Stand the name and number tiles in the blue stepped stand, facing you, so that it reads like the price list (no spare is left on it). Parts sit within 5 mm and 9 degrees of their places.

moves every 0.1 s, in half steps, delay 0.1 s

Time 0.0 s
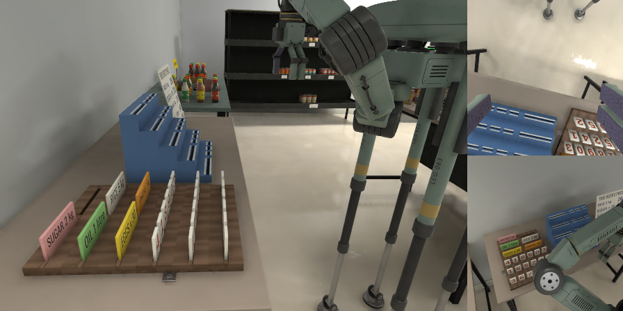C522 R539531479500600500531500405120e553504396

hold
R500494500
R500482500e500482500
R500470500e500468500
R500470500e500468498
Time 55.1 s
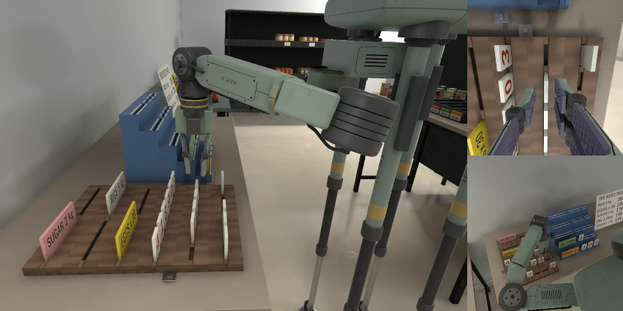C522 R477581416500600501600500505024e549534363

R500548498
R500526500
hold
hold
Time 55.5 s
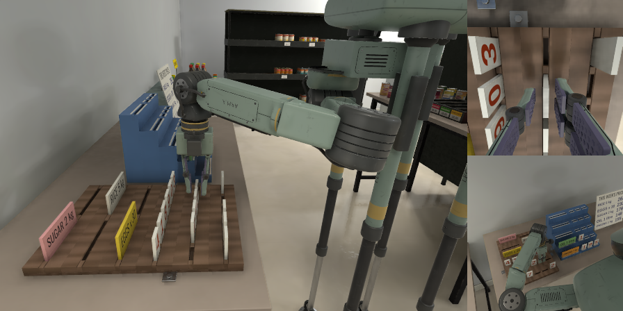C522 R477591415500600500600500505024e550539362

hold
hold
R500500500500500500476
hold
hold
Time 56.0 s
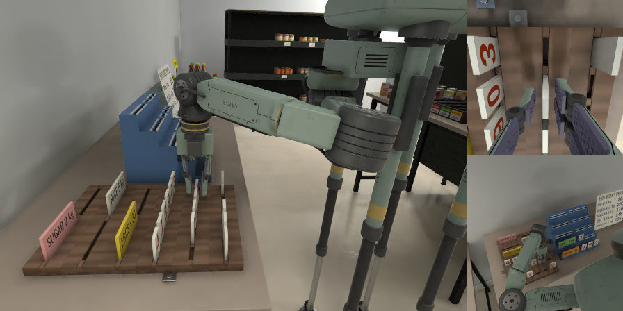C522 R477591415500600500600500505023e551539362

hold
hold
hold
hold
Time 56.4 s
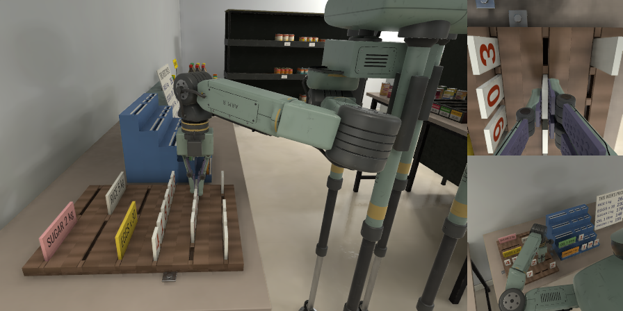C522 R477591415500600500600500505006e551539362

hold
hold
hold
R500476500
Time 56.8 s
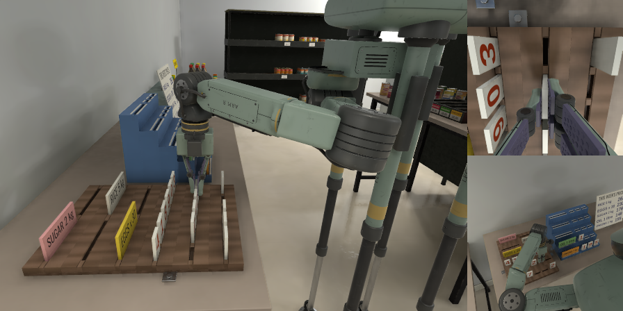C522 R477591415500600500600500505005e551539362

R500450502
R500422506
R497406514e495430512
R494402538e481408523
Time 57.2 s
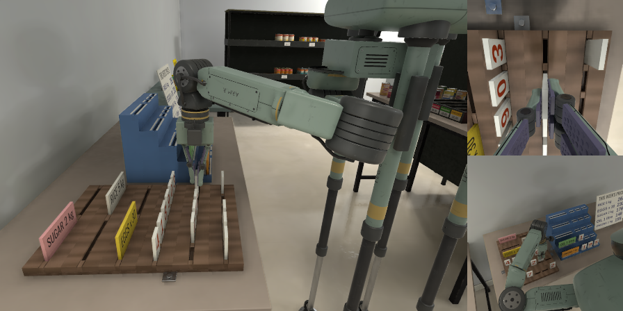C522 R477582415500600500600500505005e550534363

R491414565e464416530
R489430591
R488450603e424464536
R486462611e414472541
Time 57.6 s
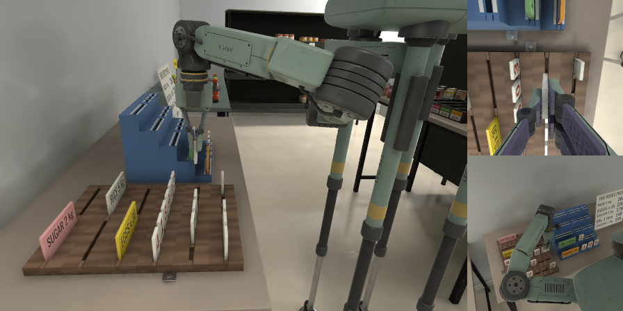C522 R476564427500600500600500505005e543518369

R486472611
R486478615
R486484615e415478561
R486484615e413488565
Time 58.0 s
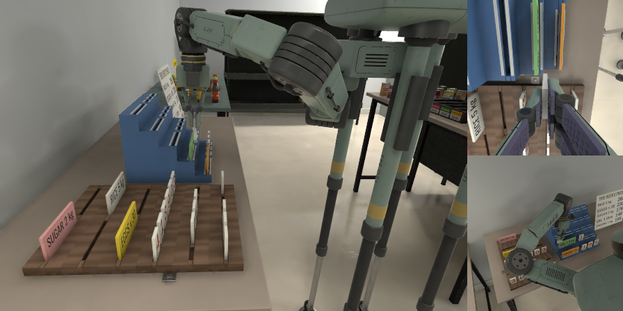C522 R473557451500600500600500505005e525510379

R484484615e406506571
R484486617e410504579
R486490617
R486498615e429498590
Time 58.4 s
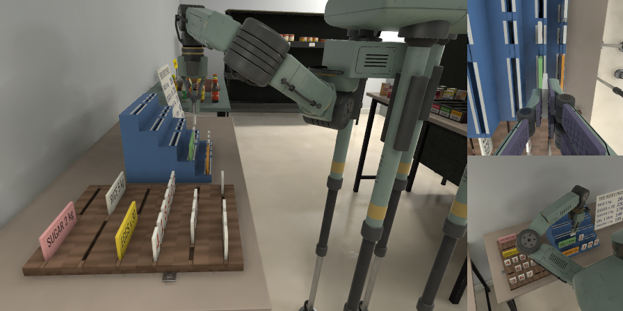C522 R470554475501600500600499505005e506510394

R486510613e429520588
R485538599e438528579
R490562577
R494574544
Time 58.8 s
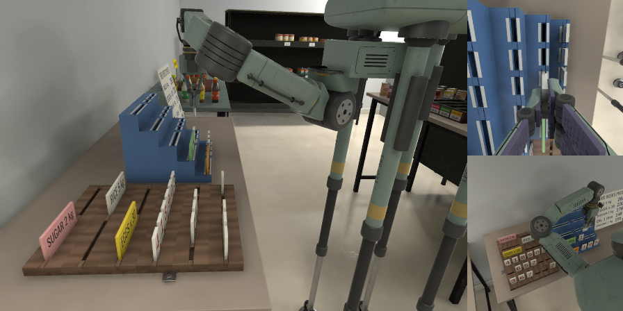C522 R467557498501600499600499505005e492511413

R497574514
R498560498
R500542496
R500520498
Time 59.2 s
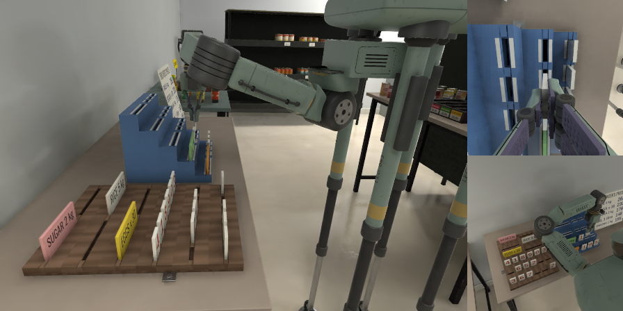C522 R466571504500600500600500505005e488517416

hold
R500502500
hold
R500500500
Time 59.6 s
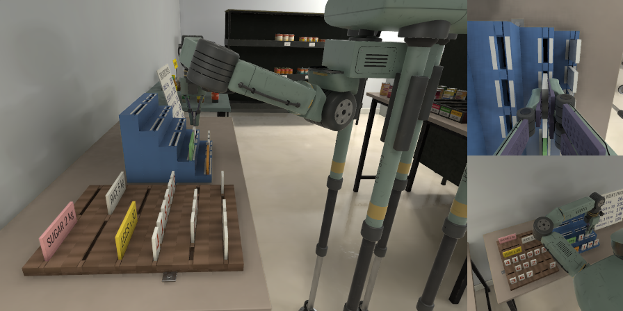C522 R466574504500600500600500505005e488518416

hold
R500504500
R500512500
R500520500
R500528500
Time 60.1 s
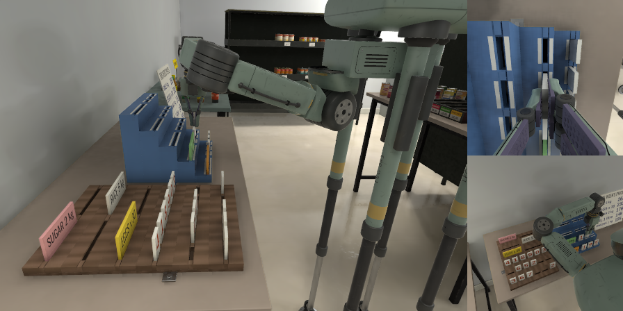C522 R466575504500600500600500505005e487519416

R500526500
hold
hold
hold
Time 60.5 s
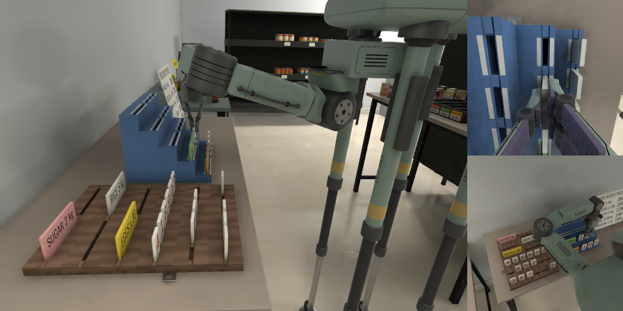C522 R466580504500600500600500505005e487521416

R500500500500500500518
hold
hold
hold
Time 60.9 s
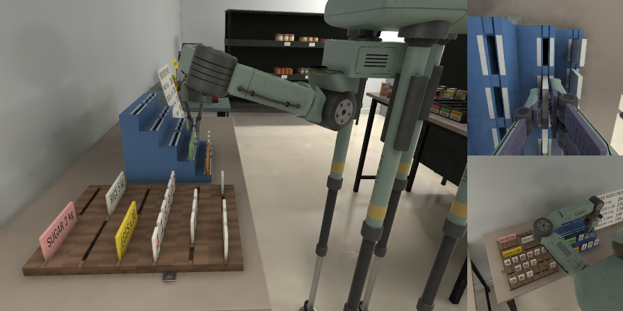C522 R466580504500600500600500505014e487521416

hold
hold
hold
hold
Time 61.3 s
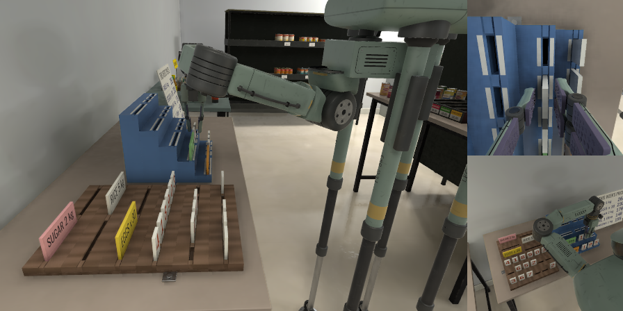C522 R466580504500600500600500505024e487521416

hold
R500476500
R500452496
R499430480
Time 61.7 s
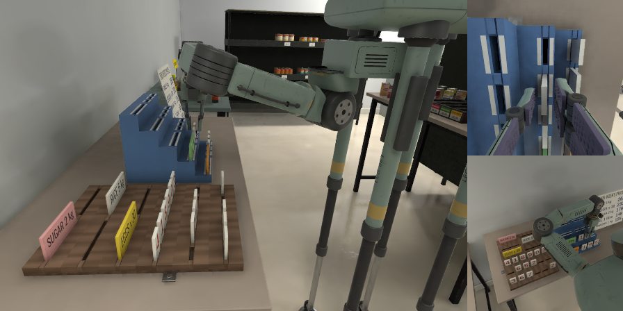C522 R466577504500600500600500505024e487520416

R498426456
R498442422
R496466396
R496488382
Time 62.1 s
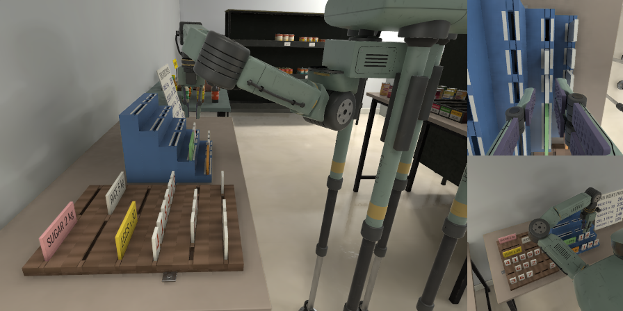C522 R466564492500600500600500505024e492515409

R496502382
R496512382
R496514380
R496514380
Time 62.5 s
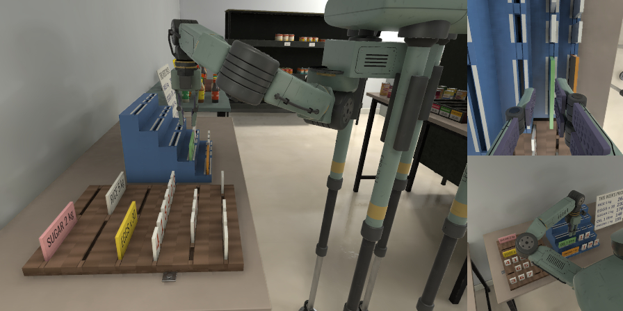C522 R465564468500600501600500505024e505519391

R496516382
R496516382e579502446
R494514386e580494454
R496512384
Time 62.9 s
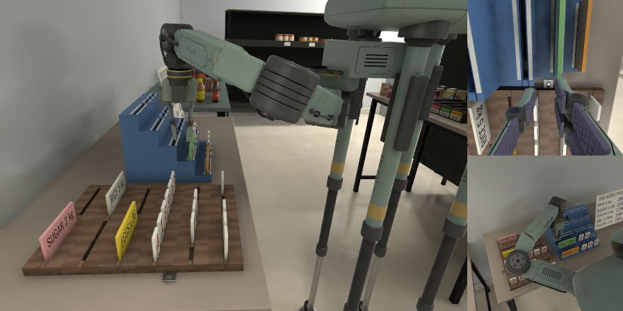C522 R464567443500600501600500505024e520523377

R496516384
R496516382e566508470
R496516384e569488478
R496516384e557494483
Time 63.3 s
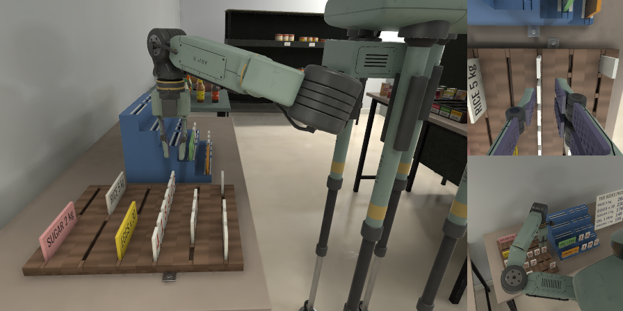C522 R463570419500600501600500505024e535526369

R494524384
R494538392
R497550406
R499562440
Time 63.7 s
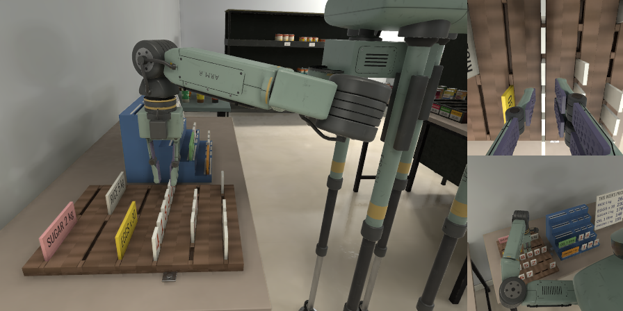C522 R462577395500600501600500505024e546528365

R498568470
R497560490
R498546498
R500524502
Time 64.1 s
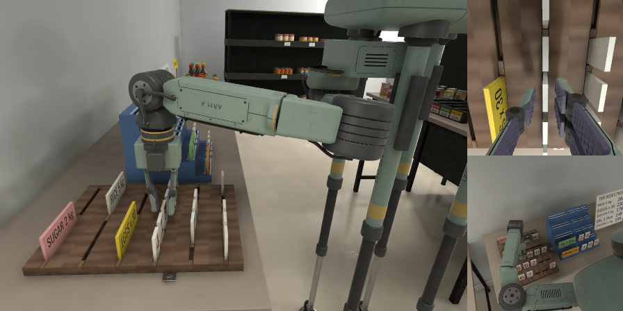C522 R462589389500600500600500505024e548535363

hold
hold
hold
hold
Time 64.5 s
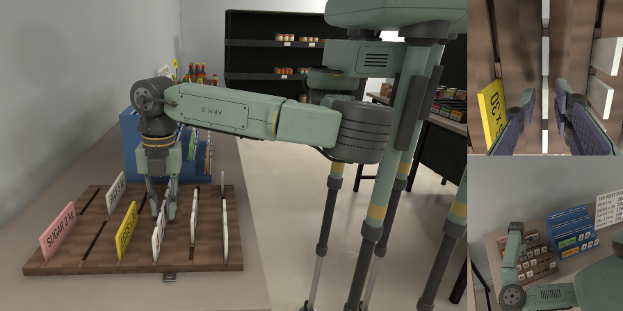C522 R462591389500600500600500505024e548536363

R500500500500500500476
hold
hold
hold
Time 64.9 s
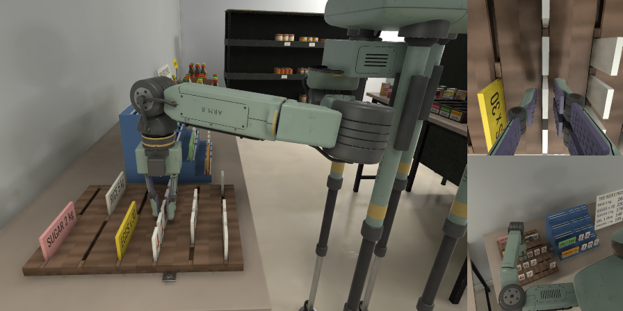C522 R462591389500600500600500505018e548536363

hold
hold
hold
hold
